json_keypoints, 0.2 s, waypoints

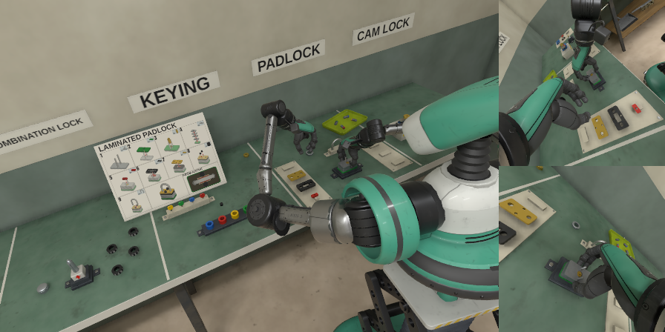R 514 25 908, 1 -1 -100, 98 19 1, 33, tips 15 23 124, 24 71 125, 7 71 125, -10 43 56, -22 42 51. L 512 198 1020, 1 0 -100, -20 98 -1, 19, tips 15 -30 124, 24 -64 126, 6 -64 125, -10 -40 66, -22 -39 59. Camera -357 510 1701, 78 -9 -62, -22 -97 -13
{"right": {"points": [513.2, 25.9, 1027.9, 488.2, 19.7, 907.7, 540.5, 30.0, 908.1], "thumb": [14.7, 22.9, 124.1], "index": [24.0, 70.9, 124.8], "middle": [6.6, 71.2, 125.1], "ring": [-10.0, 43.0, 55.8], "little": [-22.1, 42.1, 50.7]}, "left": {"points": [511.4, 198.8, 1139.8, 508.2, 217.2, 1019.7, 516.0, 179.4, 1019.9], "thumb": [15.2, -30.1, 124.2], "index": [23.9, -64.0, 125.6], "middle": [6.1, -63.6, 125.2], "ring": [-9.6, -39.9, 65.9], "little": [-21.5, -39.0, 59.4]}}

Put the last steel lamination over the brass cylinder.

{"right": {"points": [513.4, 25.9, 1027.4, 487.5, 19.6, 907.2, 541.7, 30.2, 907.7], "thumb": [14.7, 21.8, 124.1], "index": [24.0, 72.9, 124.8], "middle": [6.6, 73.2, 125.1], "ring": [-10.3, 42.4, 56.0], "little": [-21.5, 41.7, 51.0]}, "left": {"points": [511.3, 198.7, 1139.8, 508.1, 217.2, 1019.7, 515.9, 179.3, 1019.9], "thumb": [15.3, -30.8, 124.3], "middle": [6.1, -64.3, 125.2], "ring": [-9.6, -39.8, 66.0], "little": [-21.4, -39.1, 59.5]}}
